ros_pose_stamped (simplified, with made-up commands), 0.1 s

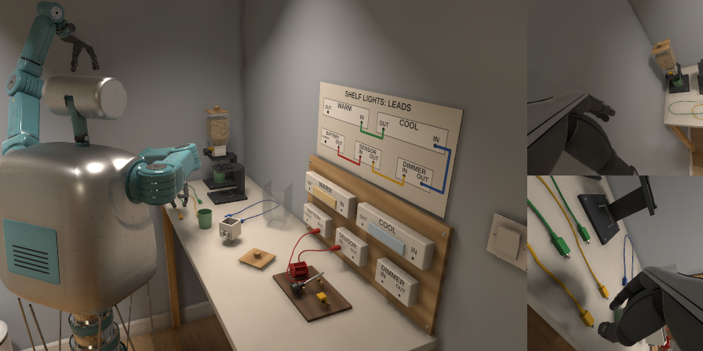R 488 -29 63, -33 -27 -91, 64 -77 0, 12, tips 15 28 124, 15 67 126, 6 43 74. L 480 342 585, 0 0 -100, -100 0 0, 96, tips 15 12 123, 21 -106 124, 4 -106 125. Base. Camera -745 -841 706, 88 32 -34, 34 -94 0
right_pose: {position: {x: 0.4885, y: -0.0286, z: 0.0634}, orientation: {x: 0.917, y: 0.333, z: -0.204, w: 0.073}}
right_gripper: {position: 0.0124}
right_thumb: {thumb_x: 0.0154, thumb_y: 0.0277, thumb_z: 0.1245}
right_index: {index_x: 0.0151, index_y: 0.0668, index_z: 0.1257}
right_middle: {middle_x: 0.0064, middle_y: 0.0434, middle_z: 0.0738}
left_pose: {position: {x: 0.4799, y: 0.3423, z: 0.5848}, orientation: {x: 0.707, y: -0.707, z: 0.001, w: 0.002}}
left_gripper: {position: 0.0960}
left_thumb: {thumb_x: 0.0151, thumb_y: 0.0120, thumb_z: 0.1231}
left_index: {index_x: 0.0212, index_y: -0.1057, index_z: 0.1242}
left_middle: {middle_x: 0.0041, middle_y: -0.1062, middle_z: 0.1253}
base: {forward: 0.0000, left: 0.0000, turn_left: 0.000}

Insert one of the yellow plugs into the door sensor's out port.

right_pose: {position: {x: 0.4884, y: -0.0296, z: 0.0514}, orientation: {x: 0.917, y: 0.334, z: -0.204, w: 0.073}}
right_gripper: {position: 0.0126}
right_thumb: {thumb_x: 0.0155, thumb_y: 0.0272, thumb_z: 0.1243}
right_index: {index_x: 0.0149, index_y: 0.0670, index_z: 0.1257}
right_middle: {middle_x: 0.0063, middle_y: 0.0437, middle_z: 0.0733}
left_pose: {position: {x: 0.4797, y: 0.3424, z: 0.5849}, orientation: {x: 0.707, y: -0.707, z: 0.001, w: 0.002}}
